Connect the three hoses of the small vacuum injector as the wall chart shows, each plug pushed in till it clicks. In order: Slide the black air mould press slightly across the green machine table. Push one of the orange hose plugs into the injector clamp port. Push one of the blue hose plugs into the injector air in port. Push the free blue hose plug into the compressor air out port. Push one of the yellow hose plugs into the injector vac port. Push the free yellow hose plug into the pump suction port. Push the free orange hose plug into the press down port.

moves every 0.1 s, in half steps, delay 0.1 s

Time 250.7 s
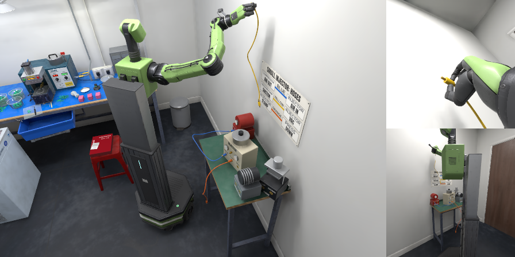C540 R578601603597494522514437423002t518534606i519557608m506545563r490543556e516648545

hold
hold
hold
hold
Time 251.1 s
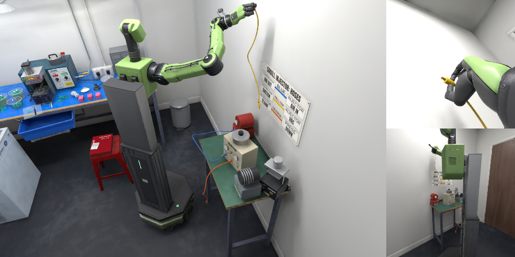C540 R578601603597494522514437423002t518534606i519557608m506545563r490543556e516648545

hold
hold
hold
hold
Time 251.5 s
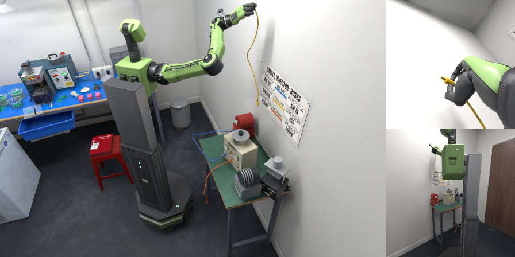C540 R578601603597494522514437423002t518534606i519557608m506545563r490543556e516648545

Rt502521490i505477480
hold
hold
hold
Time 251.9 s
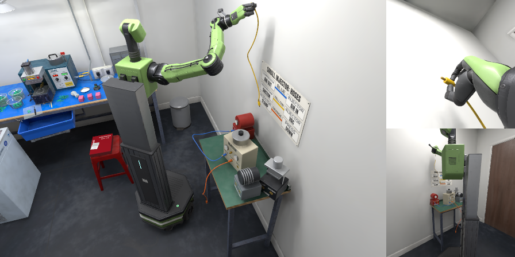C540 R578601603597494522514437423002t518534606i519557608m506545563r490543556e516648545

hold
B498500498
B491500488
B479500473
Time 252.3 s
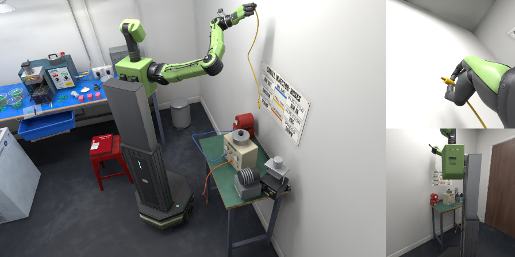C540 R578601603597494522513437424002t518534606i519557608m506545563r490543556e516648544

R495496487502500500500 B467501457
B456502443
B448503433
B442504427
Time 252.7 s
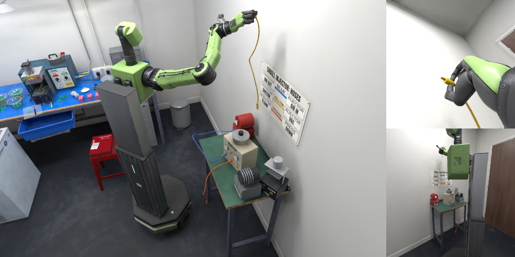C540 R572601566599494509503438422002t518534606i519557608m506545563r490543556e505648521

R492496500 B441505424
B441505426
B445504433
B451503442
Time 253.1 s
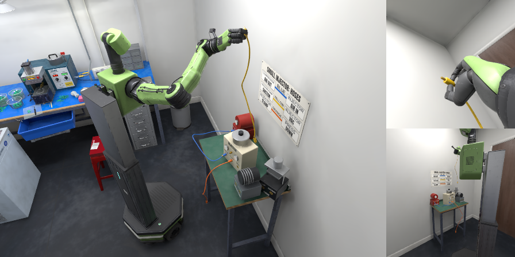C540 R550600506599494487486438423002t518534606i519557608m506545563r490543556e475648478

B460503452
B471502464
R509502512 B484501481
hold
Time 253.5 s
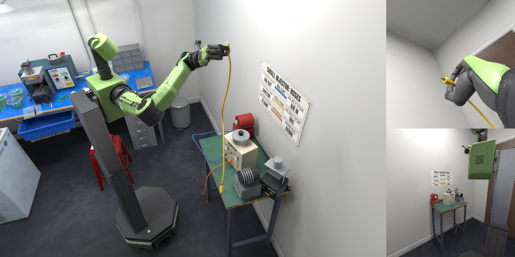C540 R529600472596494474476438425002t518534606i519557608m506545563r490543556e449648452

R514504516
hold
hold
hold
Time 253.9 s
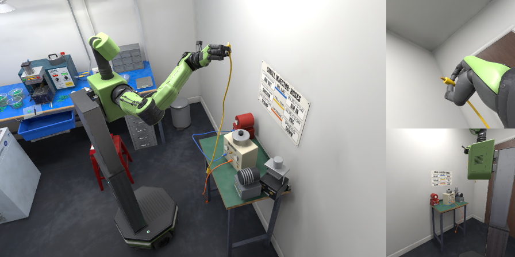C540 R531601475596494474476437426002t518534606i519557608m506545563r490543556e448648451

R493498495 B500500500
hold
hold
hold
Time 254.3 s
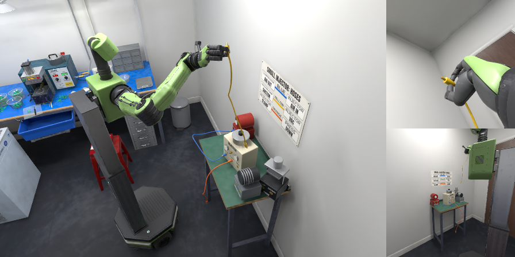C540 R530601474596494474476438426002t518534606i519557608m506545563r490543556e448648451

R498504500
R495516497e500518500
R496532499e500536500
R500546500e500546500
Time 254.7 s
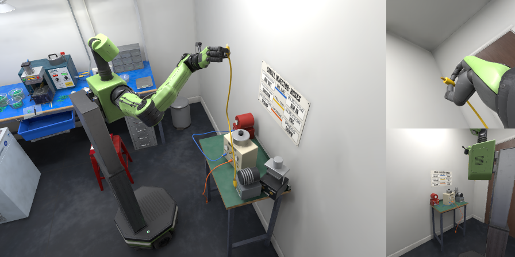C540 R530603474596494474476438426002t518534606i519557608m506545563r490543556e448649451

R502552502e502550500
R502552500e502548500
R498542500e500544500
R498526498e498532500
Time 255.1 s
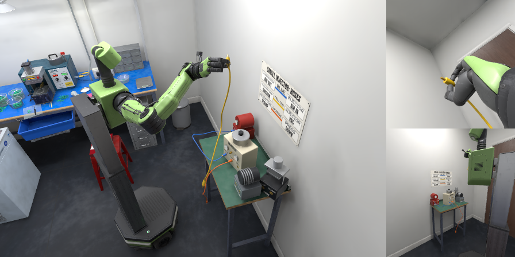C540 R531614474596495473476438425002t518534606i519557608m506545563r490543556e448659451

hold
hold
hold
hold
